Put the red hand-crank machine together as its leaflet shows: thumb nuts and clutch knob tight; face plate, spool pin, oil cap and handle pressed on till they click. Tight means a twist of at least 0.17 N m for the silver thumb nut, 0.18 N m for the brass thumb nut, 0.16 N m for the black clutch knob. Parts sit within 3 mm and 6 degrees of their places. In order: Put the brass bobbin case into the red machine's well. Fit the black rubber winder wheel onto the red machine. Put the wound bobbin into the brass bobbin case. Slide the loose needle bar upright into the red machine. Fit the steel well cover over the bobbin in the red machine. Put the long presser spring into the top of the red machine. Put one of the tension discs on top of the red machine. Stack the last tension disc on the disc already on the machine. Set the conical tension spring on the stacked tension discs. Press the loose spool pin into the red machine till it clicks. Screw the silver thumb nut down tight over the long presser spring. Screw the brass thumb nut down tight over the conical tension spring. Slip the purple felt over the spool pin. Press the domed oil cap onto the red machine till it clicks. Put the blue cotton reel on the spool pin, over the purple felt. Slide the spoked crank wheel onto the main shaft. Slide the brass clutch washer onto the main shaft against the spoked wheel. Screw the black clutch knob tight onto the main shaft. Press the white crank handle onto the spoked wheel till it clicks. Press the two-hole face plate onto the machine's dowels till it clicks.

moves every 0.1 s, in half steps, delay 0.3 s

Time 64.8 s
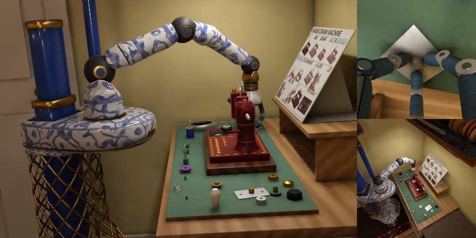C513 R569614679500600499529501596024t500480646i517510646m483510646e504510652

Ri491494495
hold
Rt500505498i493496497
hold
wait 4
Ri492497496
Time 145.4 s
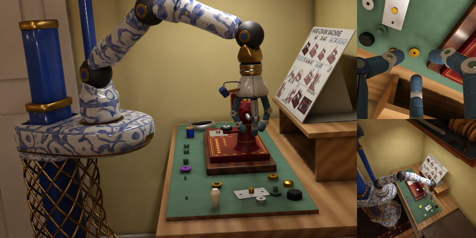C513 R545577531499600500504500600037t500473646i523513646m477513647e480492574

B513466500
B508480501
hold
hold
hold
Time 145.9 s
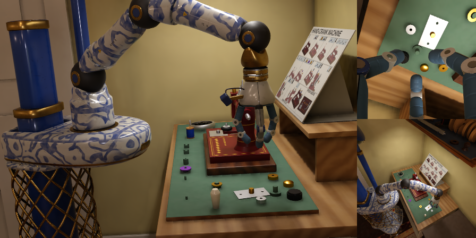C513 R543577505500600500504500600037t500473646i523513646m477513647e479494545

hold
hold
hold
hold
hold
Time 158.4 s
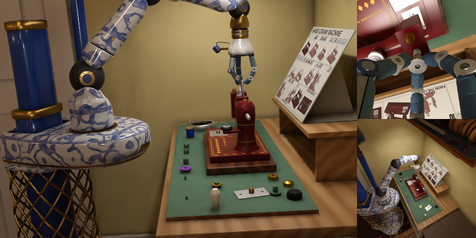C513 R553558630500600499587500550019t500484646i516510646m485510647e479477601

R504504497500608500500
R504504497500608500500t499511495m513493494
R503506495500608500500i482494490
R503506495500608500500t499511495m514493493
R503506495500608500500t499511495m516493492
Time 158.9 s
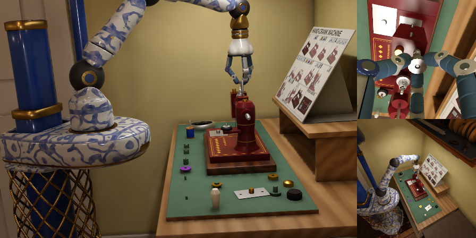C513 R553558630500600499589500454019t500484646i516510646m485510647e477477606

R503506495500606500500t499511495i483493491m514495494
R501506494500608500500
R501506494500608500500
R501506494498608500500t499511494m515494492e494514543
R501506494498608500500t499511495m515494493
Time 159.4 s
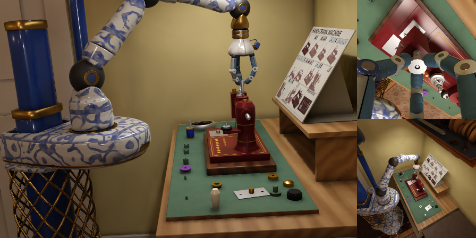C513 R554559631499600500510500401019t500484646i515510646m484510647e476478611

R499506494498608500500
R499506494500608500500t499510495m514495494
R499506494500600502500t499511495m515494493
R499506494500562502500t499511495
R499506496498524502500t499511495
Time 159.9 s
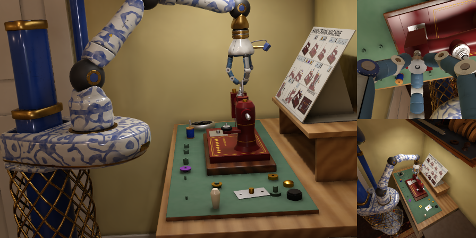C513 R554558630500600499422499438019t500484646i515510646m485510647e475479617

Rt499511495
hold
R499502496500500500500
hold
hold
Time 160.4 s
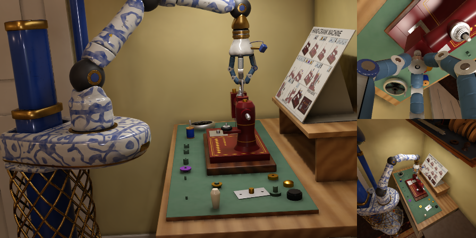C513 R554558630499600499404499472019t500484646i515510646m485510647e475480620

hold
R499502496500500500500
Rt499511495
Rt499511495
Rt499511495
Rt499510495i484493492m514494493
Rt499505498i492497497m507497497
Rt500499500i499500500m500500501
Ri501501500m499501500
Rt500499500m499501500
Rt500498499i501501499m498501499
Rt500497500i502502500m497502500
Rt500497500i503502500
Rt500497500i502501500
Rt500498500i501500500m499500500
hold
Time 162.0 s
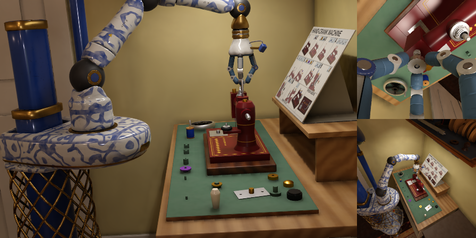C513 R554558630500600499404499472027t500480646i518512646m481511647e474480620

R502504498500470500500
R499506496500428500500t500499500
R499506494500400500500
R499504496500392500500
R502502498502392500500
R501502496502392502500
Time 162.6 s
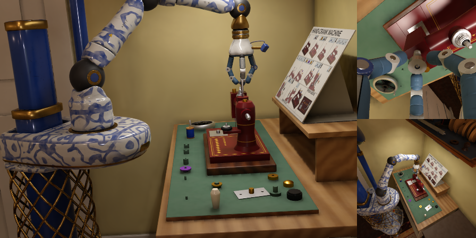C513 R554559630500600499414499449030t500477646i520512646m480512647e475480618

R501502496500392502500
R502502498500392500500
R501502496502392500500
R499502496502392500500
R501502496502390500500
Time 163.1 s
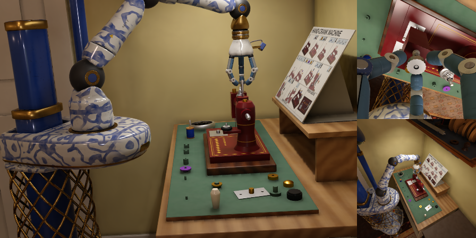C513 R554559630499600499497499400031t500476646i520512646m480512647e476478613

R502502498500390500500
R501504496500392500500
R501504496500392500500
R499502496500392502500
R502502498500392502500
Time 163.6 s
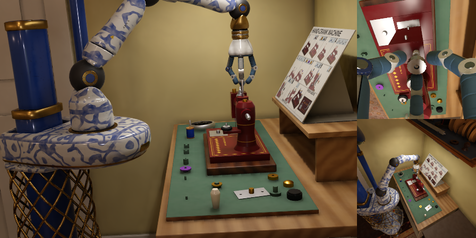C513 R554559630500600499583499444031t500476646i520512646m480512647e477477607

R501502496502392500500
R501502496502392500500
R499502496500390500500
R500504498500390500500
R501504496500392502500
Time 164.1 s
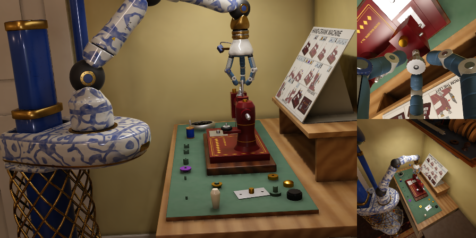C513 R554559630500600500592500539031t500476646i520512646m480512647e479477601

R501502496500392502500
R502502498500390500500
R499502496500390500500
R499504496500392500500
R501504496502392500500
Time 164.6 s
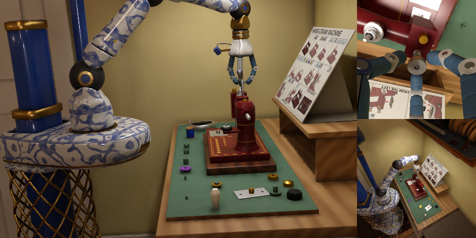C513 R554559630499600500516501599031t500476646i520512646m480512647e481478596

R501502496502420500500e509508507
R499502496500464500500
R500502498
hold
Ri501500500m501499499
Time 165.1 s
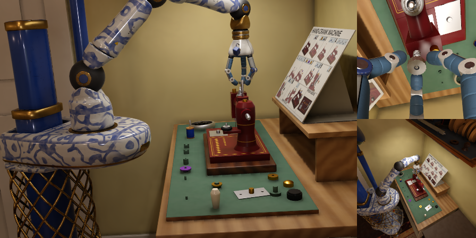C513 R554559630499600500430500572031t500476646i520512646m480512647e482479591

Rt500504500i497497500m505497499
Rm505497500
Rt500504500
Rm501500500
Rt500502499i496498498m505497497
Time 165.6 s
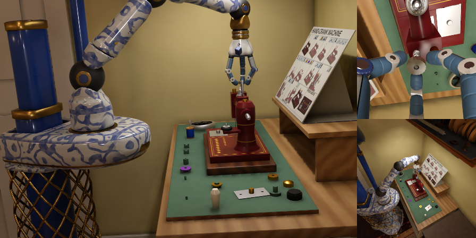C513 R554559630499600499428500569027t500478646i519511646m482510646e482479592

Rt500505497i493496496m508495495
R501502496500526500500t500504498i495497497m507496496
R501502496500570500500t500505498i494497497m507496496
R501502496500600500500t500505498i493497497m508494496
R499502496500608500500t500506497i490496496m509493495
R499502496500608500500t500507497i489495495m511492494
R501502496500608500500t500509496i488495494m512491493
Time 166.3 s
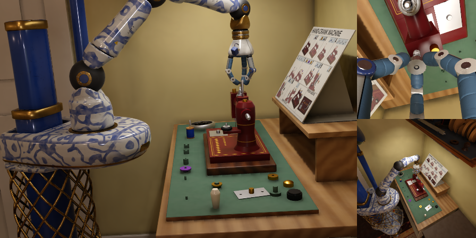C513 R554559630499600499446500584021t500482645i517508645m485510646e482479593

R501502496500608500500i488494494m513490493
R501502496500610500500
R501502496500610500500
R501502496500608500500i487495494m512491493
R499502496500608500500
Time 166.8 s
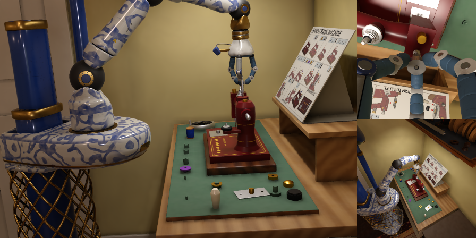C513 R554559630500600499541501591020t500482645i516508645m485510646e480477598

R499502496500610500500
R501502496500610500500
R502502498500608500500
R499502496500608500500
R499502496500608500500
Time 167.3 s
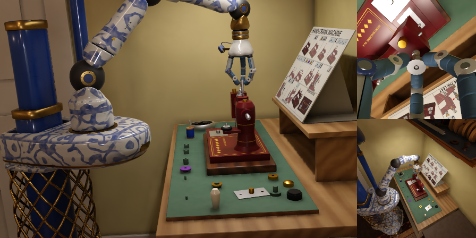C513 R554559630500600499599500514020t500482645i516508645m485509646e478477603

R502502498500608500500
R502502498500610500500
R500502498500610500500
R500502498500610500500
R502502498498610500500
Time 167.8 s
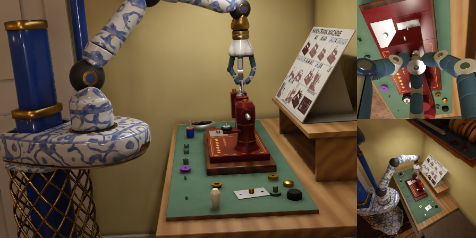C513 R554559630499600499565500424020t500482645i515508645m485509646e477477608

R502504498498608500500e494512541
R500504498500608500500
R500504498500608500500
R502504498500608500500
R502504498500608500500
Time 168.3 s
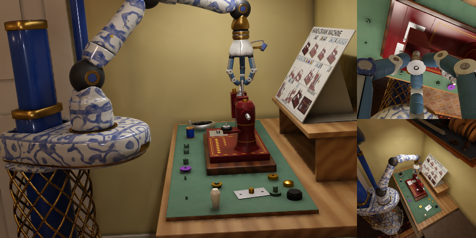C513 R554559630499600499470499405020t500482645i515509645m485509646e476479614

R502504498500580500500m512490493
R502504498498538500500
hold
R502502498500500500500
Ri488495494
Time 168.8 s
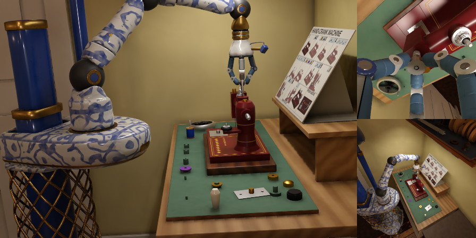C513 R554559630499600500406499467020t500482645i515509645m485509646e475480619

Rt500504498i494497497m506495497
Rt500499500i500500501m500500501
Ri501500500m499500500
Rt500498500i501501500m498501500
Ri501501499
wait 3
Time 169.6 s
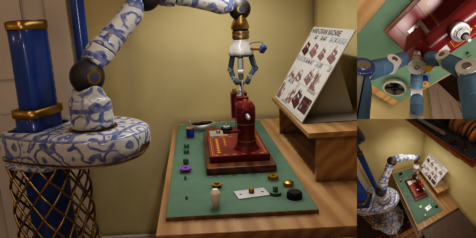C513 R554559630499600499404499471024t500480645i518510646m483510646e475480620

R501504496500472500500
R499504496500428500500
R499502496502400500500m499501500
R501502496502392502500
R501502496500392500500t500499501i501500501m498501500
R502502498500390500500t500498501i502501501
R500500498500390500500t500498501
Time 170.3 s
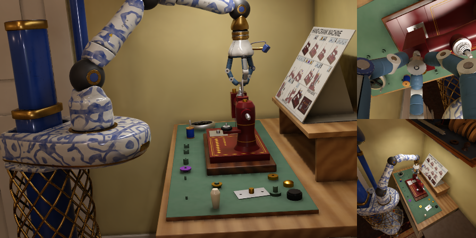C513 R553559630500600499426499433025t500479645i518510645m482511646e475479617

R501502496502392500500
R501502496502392500500t500499500
R501502496500390500500
R499502496500392500500
R499502496500392502500
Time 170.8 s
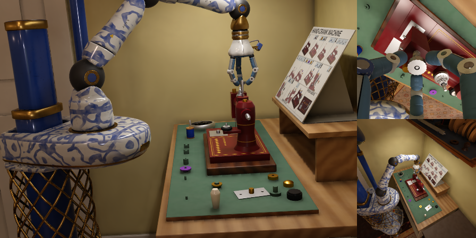C513 R554559630500600499517499401029t500478646i519511646m480511646e476477611

R501502496500390502500
R502504498500392502500
R501504496502392500500e506508501
R501502496502392500500
R501502496500390500500
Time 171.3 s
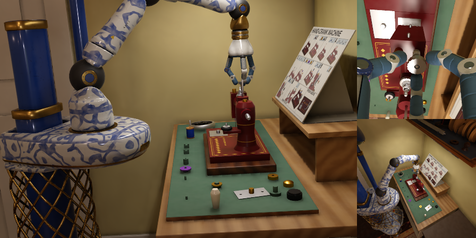C513 R553559630500600499592500462030t500477646i520511646m480511646e477477606

R501502496500390500500
R499502496500392502500
R500502498500392502500
R502502498500392500500
R501502496502390500500
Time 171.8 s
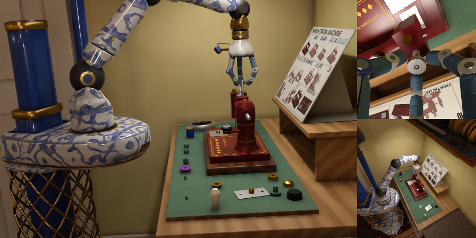C513 R554559630500600499582500558030t500477646i520511646m480511646e479477601

R501502496502392500500
R501504496500392500500
R501502496500392500500
R499502496500392500500
R499502496500420500500
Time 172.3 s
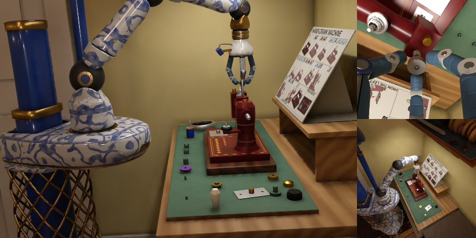C513 R553559630499600500505500600030t500477646i520511646m480511646e481478595

R500504498500462500500
hold
R501502496
hold
Rt500504500i497498500m504498500
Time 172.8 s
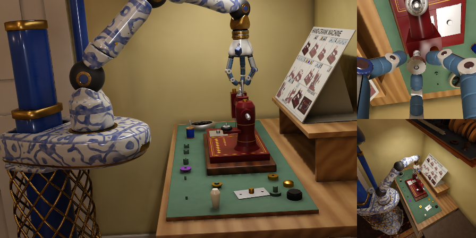C513 R554559630500600499427500569030t500477646i520511646m480512646e482479592

hold
Rt500504500m504498500
Rt500501500i499500500m501499500
Rt500503498i495498498m505497497
Rt500506497i492496496m508495496
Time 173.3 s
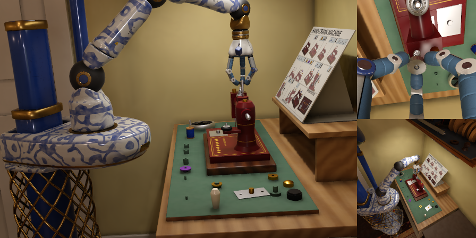C513 R554559630500600499427500569023t500481646i517510646m483510647e482479592

R499504496500528502500t500504498i495497497m506496497
R499502496500570500500t500504498i494496497m507496497
R501502496500600500500t500506498i493496497m508495496
R501502496500608500500t500507497i491495496m510494495
R501502496500608500500t500508497i489495495m511492494
R500502498500608500500t500509496i487494494m511491493
R500502498500610500500i486494493m512490493
